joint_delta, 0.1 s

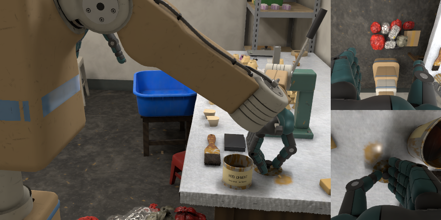R joints 14 52 69 -129 88 78, 448 -611 31, 0 0 -100, 1 100 0, 17, tips 0 -24 180, 43 18 184, 14 18 184, -14 18 184, -43 18 184. L joints 80 -3 37 13 -109 115, 678 -6 289, 0 0 -100, 0 -100 0, 156, tips 0 97 180, 43 -93 183, 14 -93 183, -14 -93 183, -43 -93 183. Torso joints 456. Camera -605 -435 582, 93 13 -35, 13 -99 0

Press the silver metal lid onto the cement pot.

R498507508507506505484t500510497i500496499m500496499r500497499l500496499 L500500501500500500500
